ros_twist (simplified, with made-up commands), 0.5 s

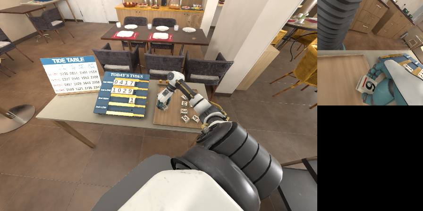R 404 -403 58, 2 -1 -100, 7 100 -1, 35, tips 15 22 124, 24 71 125, 6 71 125, -10 40 60, -21 39 55. Base. Head -40 50. Camera 64 -55 674, 47 -41 -78, -64 -77 2

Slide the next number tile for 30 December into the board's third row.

twist: {linear: {x: 0.133, y: 0.143, z: 0.094}, angular: {x: -0.15, y: -0.49, z: -0.84}}
gripper: {position: 0.020}
thumb: {thumb_x: 0.000, thumb_y: 0.000, thumb_z: 0.000}
index: {index_x: 0.000, index_y: 0.000, index_z: 0.000}
middle: {middle_x: 0.000, middle_y: 0.000, middle_z: 0.000}
ring: {ring_x: 0.000, ring_y: 0.001, ring_z: -0.005}
little: {little_x: -0.002, little_y: 0.002, little_z: -0.006}
cmd_vel: {linear: {x: 0.000, y: 0.000}, angular: {z: 0.000}}
head: {pan: 0.00, tilt: 0.00}
